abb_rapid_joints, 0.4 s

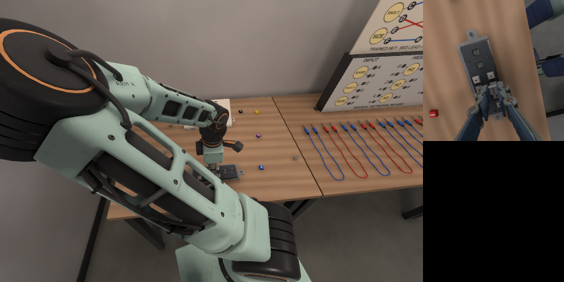R joints -63 43 -77 141 63 48 43, 328 -14 62, 0 0 -100, -97 25 0, 17. Torso joints 313. Base. Camera -7 109 664, 60 -22 -77, -34 -94 0
MoveAbsJ [-63.3,43.3,-76.5,141.2,63.4,48.1,42.6], vmax, fine, tool0;
g_MoveTo 17.0;
Set_torso [312.6];
Set_base [0.0,0.0,0.0];

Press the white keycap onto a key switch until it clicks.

MoveAbsJ [-62.5,43.0,-75.8,141.3,64.1,47.8,41.7], vmax, fine, tool0;
g_MoveTo 9.0;
Set_base [0.1,0.2,0.0];
